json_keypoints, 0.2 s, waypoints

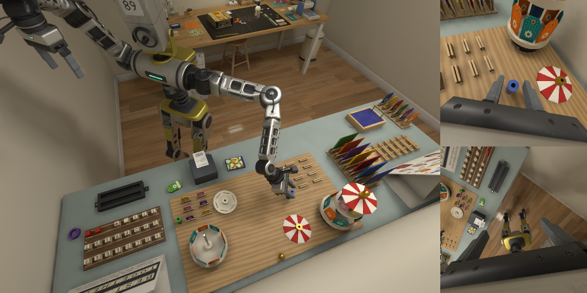R 397 -67 566, 0 0 -100, 0 -100 0, 110. L 239 744 78, -12 70 -71, 99 17 0, 40. Base. Camera 682 620 921, -51 -27 -82, -44 90 -2
{"right": {"points": [397.3, -67.0, 685.5, 397.6, -1.7, 565.7, 397.4, -131.7, 565.4]}, "left": {"points": [253.1, 660.8, 162.7, 268.3, 749.2, 77.6, 209.3, 739.2, 77.8]}, "base": [0.0, 0.0, 0.000]}

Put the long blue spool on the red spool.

{"right": {"points": [397.3, -67.0, 685.5, 397.6, -1.7, 565.7, 397.5, -131.7, 565.3]}, "left": {"points": [253.9, 660.5, 154.8, 269.2, 748.8, 69.6, 210.2, 738.9, 69.8]}}
